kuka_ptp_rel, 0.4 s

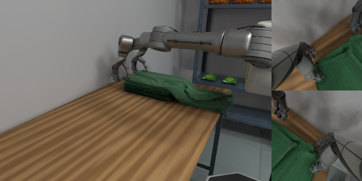R joints 77 24 -59 46 66 -78 32, 826 -148 68, -37 -2 -93, 93 6 -37, 72, tips 11 6 134, 25 94 136, 7 94 135, -11 94 131. L joints 91 17 -93 41 94 -65 47, 823 50 71, -35 -3 -94, -93 -6 35, 69, tips 12 -9 134, 25 -95 135, 7 -94 135, -11 -94 131. Torso joints 653. Base. Camera 31 1051 475, 53 -76 -36, -82 -57 0

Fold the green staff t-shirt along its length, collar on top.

R: PTP_REL {A1 -0.98, A2 1.20, A3 -2.42, A4 2.65, A5 0.64, A6 1.81, A7 1.90}
R: GRIP(62.6)
R: SET_thumb({thumb_x 0.3, thumb_y 3.7, thumb_z -0.1})
R: SET_index({index_x 0.0, index_y -3.3, index_z 0.0})
R: SET_middle({middle_x -0.1, middle_y -4.4, middle_z 0.0})
R: SET_ring({ring_x 0.0, ring_y -3.8, ring_z 0.0})
L: PTP_REL {A1 0.37, A2 1.91, A3 -4.15, A4 5.35, A5 0.46, A6 3.87, A7 3.99}
L: GRIP(63.0)
L: SET_thumb({thumb_x 0.9, thumb_y -3.5, thumb_z 0.0})
L: SET_index({index_x 0.0, index_y 5.1, index_z 0.2})
L: SET_middle({middle_x 0.0, middle_y 4.3, middle_z 0.1})
L: SET_ring({ring_x 0.0, ring_y 3.5, ring_z 0.0})
SET_torso({t1 3.0})
